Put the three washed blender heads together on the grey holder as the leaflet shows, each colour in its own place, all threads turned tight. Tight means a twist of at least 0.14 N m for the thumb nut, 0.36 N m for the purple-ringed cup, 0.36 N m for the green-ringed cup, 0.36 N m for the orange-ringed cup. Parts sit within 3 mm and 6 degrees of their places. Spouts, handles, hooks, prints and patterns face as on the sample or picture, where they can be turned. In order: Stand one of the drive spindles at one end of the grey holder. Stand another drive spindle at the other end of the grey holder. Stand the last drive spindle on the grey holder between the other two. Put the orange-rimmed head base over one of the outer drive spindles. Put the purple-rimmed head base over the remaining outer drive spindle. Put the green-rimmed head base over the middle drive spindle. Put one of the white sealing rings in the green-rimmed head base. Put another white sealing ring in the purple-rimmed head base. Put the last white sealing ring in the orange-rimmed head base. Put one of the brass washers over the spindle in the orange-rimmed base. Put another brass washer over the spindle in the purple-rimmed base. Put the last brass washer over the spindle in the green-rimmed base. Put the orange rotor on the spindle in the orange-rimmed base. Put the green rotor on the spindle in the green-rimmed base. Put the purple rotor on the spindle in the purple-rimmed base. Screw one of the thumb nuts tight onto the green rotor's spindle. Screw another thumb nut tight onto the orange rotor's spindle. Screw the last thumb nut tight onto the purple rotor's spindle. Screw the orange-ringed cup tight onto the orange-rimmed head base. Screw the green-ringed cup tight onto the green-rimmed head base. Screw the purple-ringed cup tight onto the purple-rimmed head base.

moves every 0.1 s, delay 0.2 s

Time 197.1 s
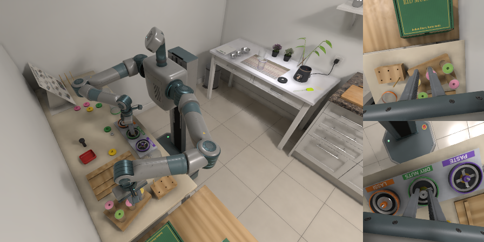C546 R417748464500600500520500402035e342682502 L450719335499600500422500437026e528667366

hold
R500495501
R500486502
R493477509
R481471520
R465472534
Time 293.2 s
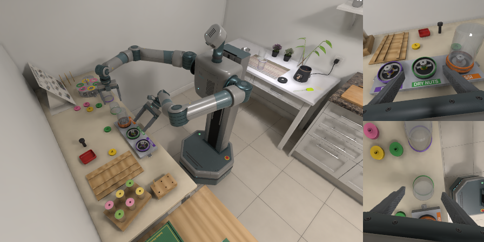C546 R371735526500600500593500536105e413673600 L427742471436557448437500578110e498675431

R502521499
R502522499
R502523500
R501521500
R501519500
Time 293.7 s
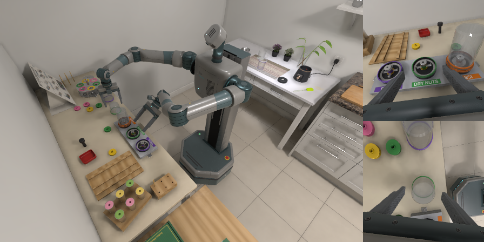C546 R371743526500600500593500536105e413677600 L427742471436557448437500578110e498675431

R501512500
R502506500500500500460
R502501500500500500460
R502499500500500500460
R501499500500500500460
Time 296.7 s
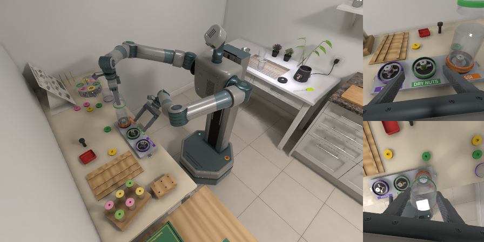C546 R403700483499600500446499584073e412651567 L427742471437557448437500578110e498675431

R536537454500444499500
R531553460499452499500
R525562469499463500500
R518561478499473500500
R513549486499482500500
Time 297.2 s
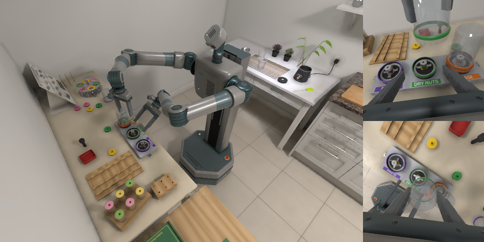C546 R414715467500600500406500534073e413660551 L427742471436557448437500578110e498675431

R509536491500489500500
R505521495
hold
hold
hold
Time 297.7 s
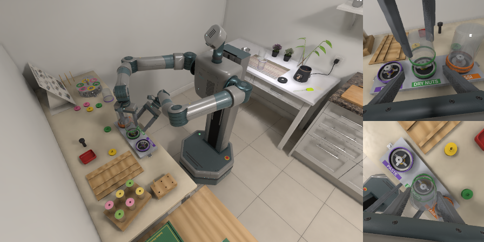C546 R417730463500600500402500518073e413668548 L427742471436557448437500578110e498675431

hold
L496503497
L491508493
L486513488
L483516486
L482517484
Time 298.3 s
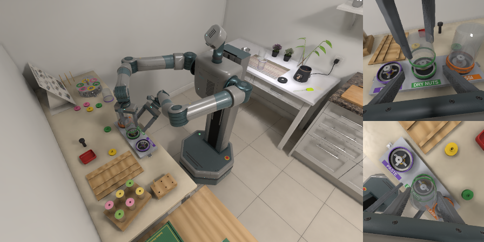C546 R417730463500600500402500518073e413669548 L425744469437557448437500578110e498676431

R502500500 L482517485
R502506500e500502501 L484515486
R502513501 L486512488
R502518501 L491507492
R502520501 L496503496500500500460
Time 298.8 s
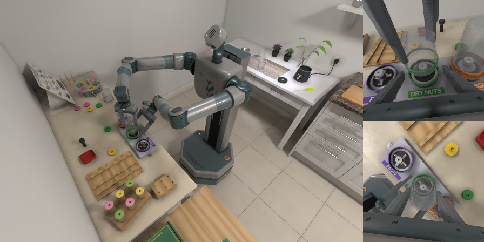C546 R417731463500600500402500518073e413669548 L418750464437557448437500577110e499680430

R502517500 L500501498500500500460
R502513500 L501500500500500500460
R502510500 L501500500500500500490
R501508500 L501500500500500500490
L501500500500500500490
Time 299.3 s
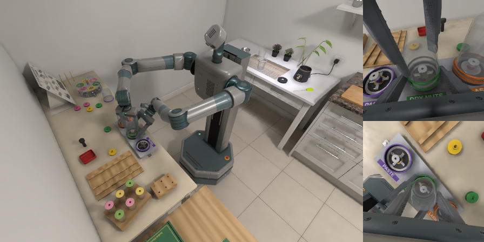C546 R418738464500600500402500518073e413672548 L416752462437557448437500577092e499680430

hold
hold
hold
hold
hold
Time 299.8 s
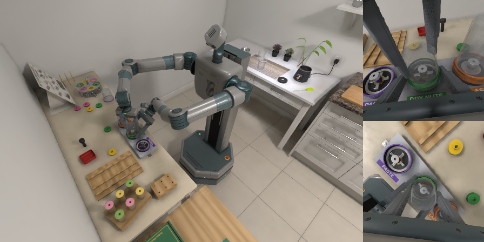C546 R418739463501600500402501518073e413673548 L416752462437557448437500577092e499680430

R501498502
R501492502
R501483501
R502474500
R502473500
R502478500
hold
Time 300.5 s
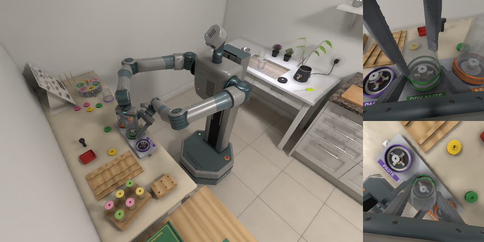C546 R417733464500600500402500518073e413670548 L416752462437557448437500577092e499680430

R501492500
hold
hold
hold
R501506499
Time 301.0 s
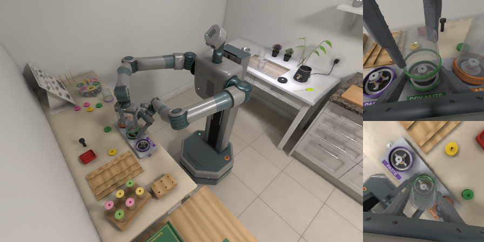C546 R417730464500600500402500518073e413668548 L416752462437557448437500577092e499680430

R501514499
R501520499
R501521499
R501517499
R502513499
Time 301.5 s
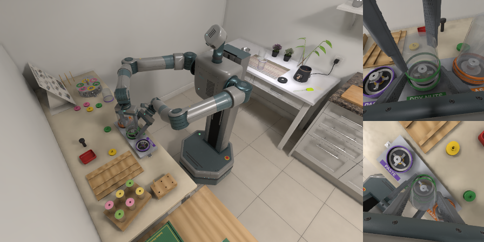C546 R417735463500600500402500518073e413671548 L416752462437557448437500577092e499680430

R501510500
R501508500
hold
hold
hold
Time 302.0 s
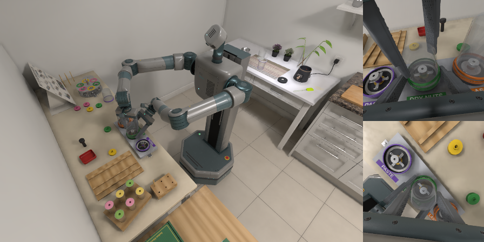C546 R417739463500600500402500518073e413673548 L416752462437557448437500577092e499680430

hold
R501498501
R501491501
R501482501
R502474501
R502474500
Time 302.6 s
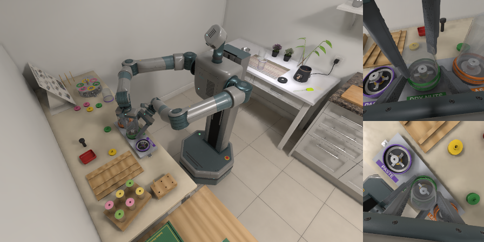C546 R417738463500600500402500518073e413672548 L416752462437557448437500577092e499680430

R502478500
hold
R501492500
hold
hold
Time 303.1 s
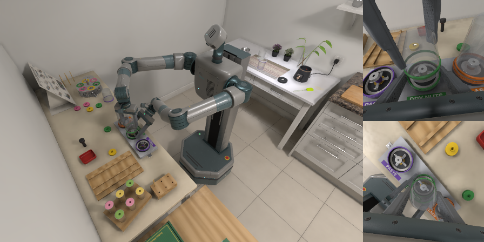C546 R417731463500600500402500518073e413669548 L416752462437557448437500577092e499680430

hold
R501505499
R501513499
R501519499
R501520499
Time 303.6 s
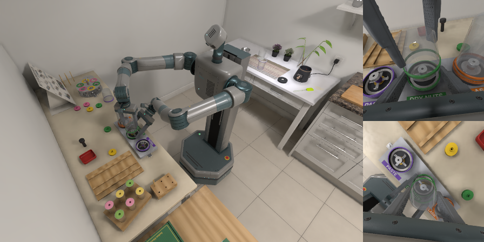C546 R417732463500600500402500518073e413669548 L416752462437557448437500577092e499680430

R501517499
R502514500
R501510500499500501500
R501508500
hold
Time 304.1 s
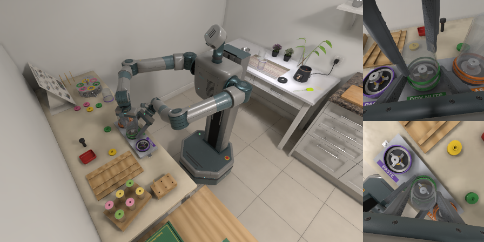C546 R417739463500600500402500518073e413673548 L416752462437557448437500577092e499680430

R502503500
Re500500498 Le500502500
hold
hold
hold
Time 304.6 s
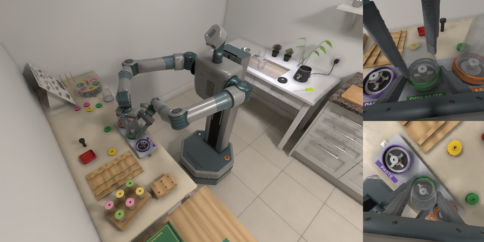C546 R417740463499600499402500518073e413673548 L416752462437557448437500577092e499680430

R502496500
R502490500
R502481500
R502473500
R501473500
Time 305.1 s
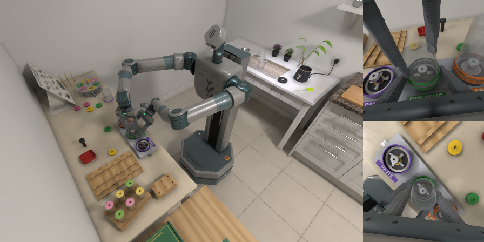C546 R417737463499600499402500518073e413672548 L416752462437557448437500577092e499680430

R501478500
hold
hold
R502497500
hold
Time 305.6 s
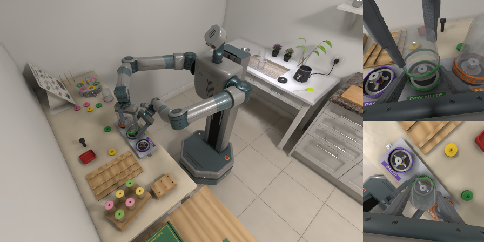C546 R417730463499600499402500518073e413668548 L416752462437557448437500577092e499680430

hold
R501506500
R501513501
R501519501501500499500
R501520501
R502517500
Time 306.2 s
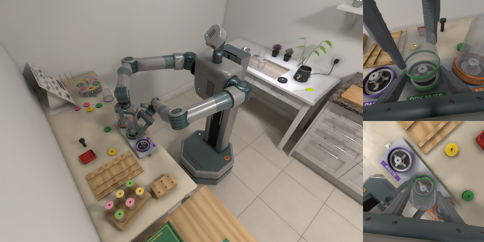C546 R417734463500600500402500518073e413670548 L416752462437557448437500577092e499680430

R502513500
R502510500
R501508500
hold
hold
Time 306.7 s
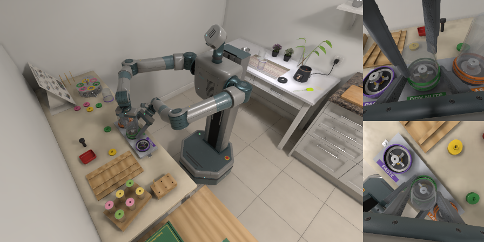C546 R417739463501600500402501518073e413673548 L416752462437557448437500577092e499680430

hold
R501498501
R501492501
R501482501
R501474500
R502473500
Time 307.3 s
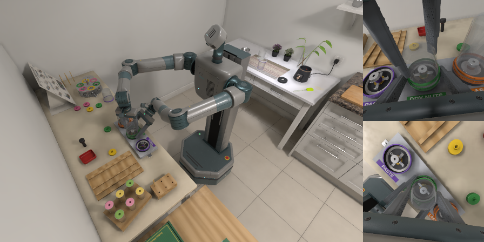C546 R417738463500600500402500518073e413672548 L416752462437557448437500577092e499680430

R502478499
hold
R501492500
hold
hold
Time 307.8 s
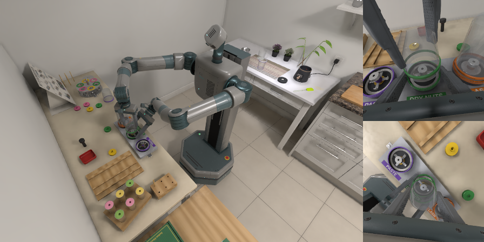C546 R417730463500600500402500518073e413668548 L416752462437557448437500577092e499680430

hold
R502505500497500501500
R502511499495500501500
R502516500493500502500
R502517500493500501500
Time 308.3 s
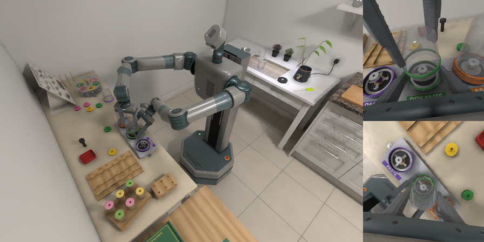C546 R417732463500600497402500518073e412669549 L416752462437557448437500577092e499680430

R501516500495500501500
R501513500
hold
R501503500
hold
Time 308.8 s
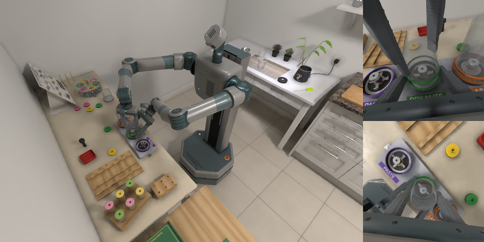C546 R417738463499600492402500518073e411674553 L416752462437557448437500577092e499680430

hold
hold
R502502500
R502504500
R502506500
R501506500
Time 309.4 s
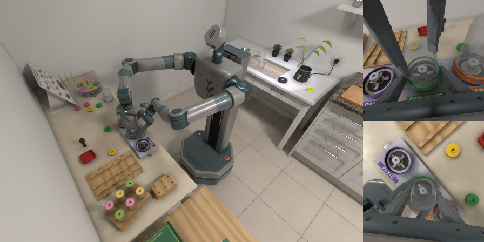C546 R417739463499600492402500518073e411674554 L416752462437557448437500577092e499680430

R501504500
hold
hold
R502501500500500501510
hold
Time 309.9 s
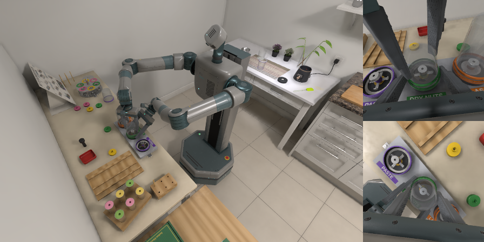C546 R417740463499600492402500518075e411675554 L416752462437557448437500577092e499680430

hold
hold
R501498500501500500500
R501498500503500499500
R501497500506500499500
R501497500507500499500
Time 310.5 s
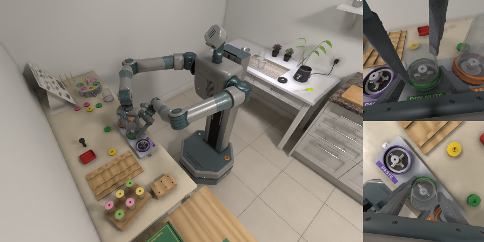C546 R417741463499600493402500518083e412675553 L416752462437558448437500577092e499680430

R502497500506500499500
hold
hold
hold
hold
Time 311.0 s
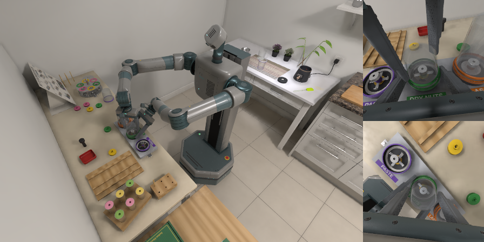C546 R417740463500600499402500518083e412674549 L416752462437558448437500577092e499680430

R501499500500500500460
R501499500500500500460
R502499500500500500460
R502499500500500500490
R502500500500500500490
R501500500500500500490
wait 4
R501501500500523500504e501497496
R501501500500546500500
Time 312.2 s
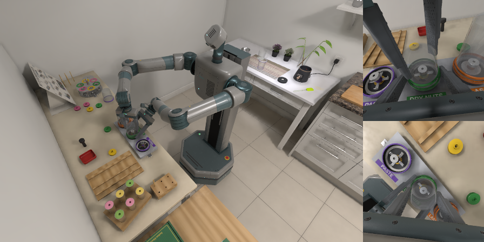C546 R417740463500600500402500518072e412674549 L416752462437558448437500577092e499680430

R501501500500564500500
R501501500500572500500
R501501500500574500500
R501501500500575500500
R501501500500576500500
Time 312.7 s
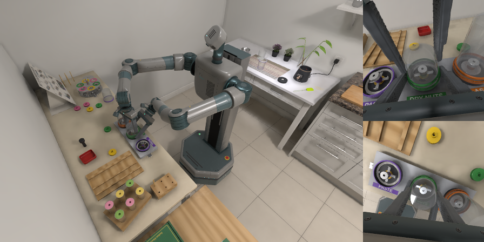C546 R417740463500600500442500582073e412673549 L416752462437558448437500577092e499681430

R501501500500576500500
R501501500500576500500
R501501500500576500500
R501501500500576500500
R501501500500576500500e500500499
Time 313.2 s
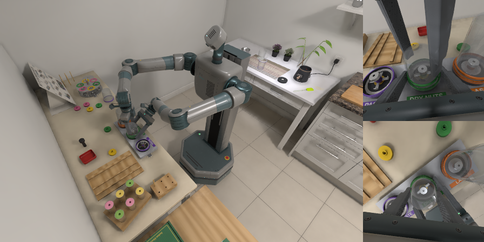C546 R417740463500600500531500595073e413673548 L416752462437558448437500577092e499681430

R501501500500576500500
R501501500500576500500
R502501500500576500500
R502501500500576500500e500500499 Le500502499
R502501500500576500500
